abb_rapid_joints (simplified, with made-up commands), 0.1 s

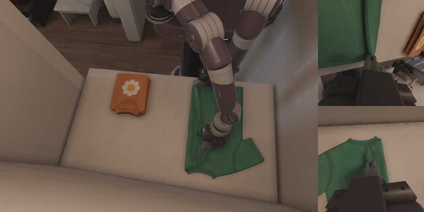R joints -37 59 28 53 -47 37 70, 556 58 80, 43 -22 -88, 1 -97 25, 5. L joints -22 2 96 80 110 30 -87, 248 -1 42, 1 -51 -86, 1 -86 51, 4. Torso joints 777. Base. Camera 686 -37 916, -32 -14 -94, -16 98 -9
T_ROB_R: MoveAbsJ [-36.6,58.6,27.6,53.3,-46.8,36.6,70.1], v10, fine, tool0;
T_ROB_R: g_MoveTo 4.6;
T_ROB_L: MoveAbsJ [-22.1,1.9,96.1,80.3,110.3,30.2,-87.4], v10, fine, tool0;
T_ROB_L: g_MoveTo 4.3;
Set_torso [776.6];
Set_base [0.0,0.0,0.0];

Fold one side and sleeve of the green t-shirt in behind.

T_ROB_R: MoveAbsJ [-38.0,63.1,25.2,49.7,-45.8,39.4,69.3], v200, fine, tool0;
T_ROB_R: g_MoveTo 6.5;
T_ROB_L: MoveAbsJ [-18.3,4.8,95.5,80.3,110.5,34.5,-92.0], v200, fine, tool0;
T_ROB_L: g_MoveTo 6.0;
Set_torso [775.5];
Set_base [-0.1,-0.1,0.0];
